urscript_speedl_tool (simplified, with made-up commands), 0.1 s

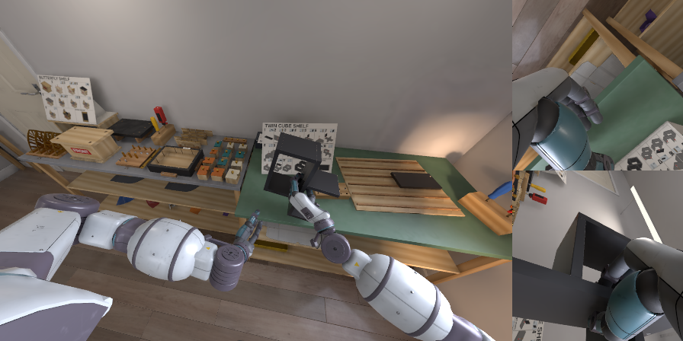R 185 508 447, 22 -1 98, -87 -45 19, 10, tips 19 41 153, 31 68 153, 7 76 155. L 0 625 348, 44 1 90, 0 -100 1, 50, tips 21 -22 153, 30 -93 155, 6 -93 155. Base. Camera 756, 0 71 71, 100 0 0

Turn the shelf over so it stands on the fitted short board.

right: speedl(in_tool([-0.001, 0.009, 0.001, 0.01, 0.00, -0.67]), a=5)
right: rq_move(255)
right: set_thumb([0.000, 0.000, 0.000])
right: set_index([0.000, 0.000, 0.000])
right: set_middle([0.000, 0.000, 0.000])
left: speedl(in_tool([0.000, 0.000, 0.000, 0.00, 0.00, 0.00]), a=5)
left: rq_move(147)
left: set_thumb([0.000, 0.000, 0.000])
left: set_index([0.000, 0.000, 0.000])
left: set_middle([0.000, 0.000, 0.000])
set_base([0.000, 0.000, 0.00])
